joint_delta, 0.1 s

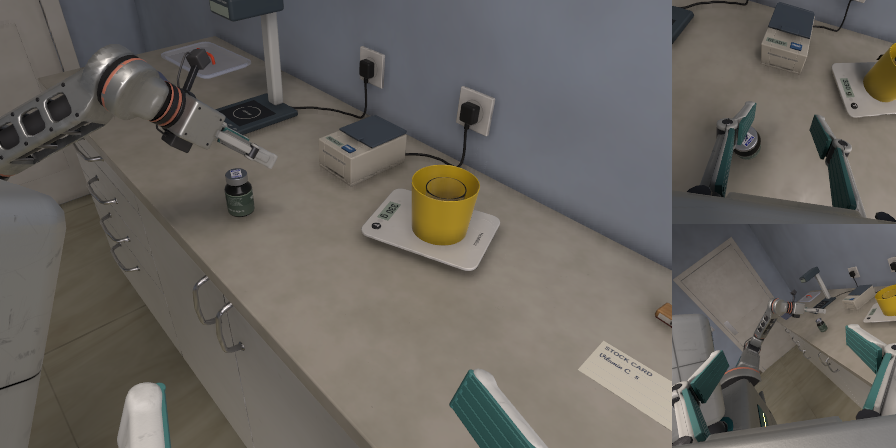R joints 88 30 -1 143 -113 96 33, 326 -92 1323, 30 95 -7, 87 -30 -38, 144. L joints 72 80 -35 114 -137 91 6, 631 520 1065, 73 5 -68, 6 -100 0, 74. Torso joints 199. Camera 246 -198 1520, 49 62 -61, 78 -63 -1

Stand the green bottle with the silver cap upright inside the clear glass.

R500501500500499500500500 L449610508528576413553500
